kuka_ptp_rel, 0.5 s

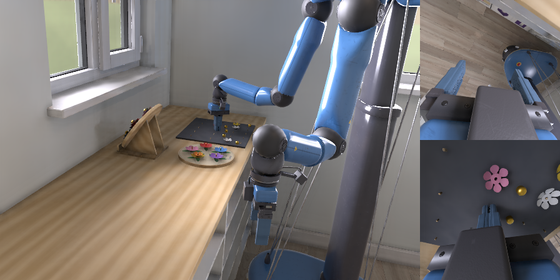R joints 38 9 87 0 -96 33, 410 -469 21, 0 0 -100, -94 -34 0, 3. L joints 47 3 107 0 -111 -47, 329 487 92, 0 0 -100, 0 -100 0, 94. Torso joints 713. Base. Camera 478 1282 603, -2 -94 -35, -100 0 6

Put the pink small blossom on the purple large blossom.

R: PTP_REL {A1 0.15, A2 0.00, A3 0.11, A4 0.00, A5 -0.12, A6 -0.15}
R: GRIP(15.8)
